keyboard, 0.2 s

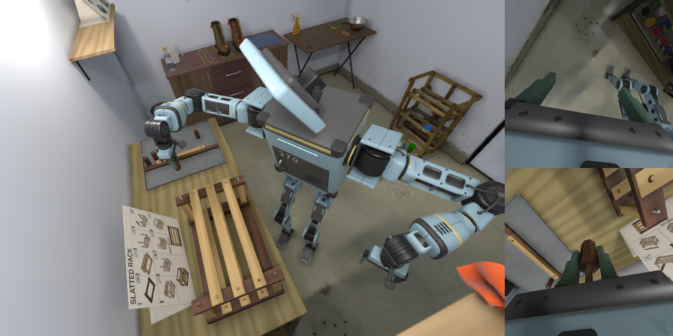R -429 780 696, -1 100 0, 1 0 -100, 29. L 378 948 253, 0 100 0, -80 0 60, 110. Base. Camera 1084, -7 77 63, 100 9 0

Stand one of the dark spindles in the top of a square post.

R> d6 r5 s32 q14 x29
